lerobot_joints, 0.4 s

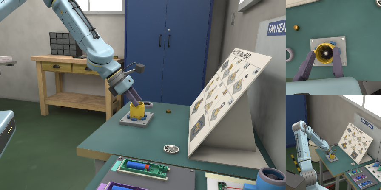R joints -52 47 -44 120 -5 -6 -120, 580 90 76, 57 -28 -77, -45 -89 -1, 44. Torso joints 501. Base. Camera 378 -584 298, 31 91 -27, 95 -31 3
{"j1.pos": -52.1, "j2.pos": 46.8, "j3.pos": -44.2, "j4.pos": 120.5, "j5.pos": -4.6, "j6.pos": -5.6, "j7.pos": -119.7, "grip.pos": 61, "t1.pos": 501.4, "forward.pos": 0.0, "left.pos": 0.0, "turn_left.pos": 0.0}

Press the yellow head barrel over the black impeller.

{"j1.pos": -51.6, "j2.pos": 48.2, "j3.pos": -43.6, "j4.pos": 120.1, "j5.pos": -4.5, "j6.pos": -6.0, "j7.pos": -119.2, "grip.pos": 48, "t1.pos": 501.2, "forward.pos": 0.0, "left.pos": 0.0, "turn_left.pos": 0.0}
